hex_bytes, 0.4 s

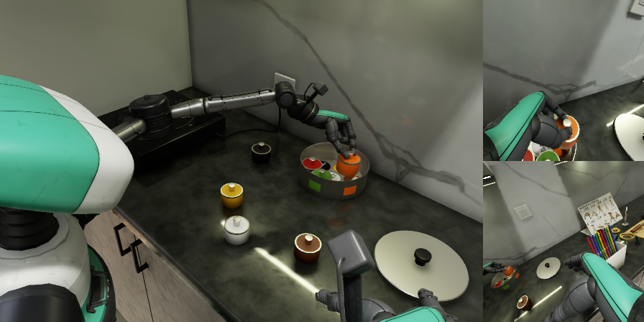R 157 382 269, -2 59 80, 100 5 -1, 96, tips 15 -12 123, 21 106 124, 4 106 125, -13 107 122, -28 104 102. L 278 545 816, 40 75 -53, -80 0 -61, 3, tips 16 -34 124, 16 -59 126, 7 -44 64, -11 -42 57, -22 -41 52. Base. Camera 1552, 0 58 82, 100 -1 0

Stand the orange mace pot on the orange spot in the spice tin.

8008008008008008000008008008008008008008008008008008008008008008007997FB85D8167FC811FFF800800800800800800800800800800800800800800800800800800
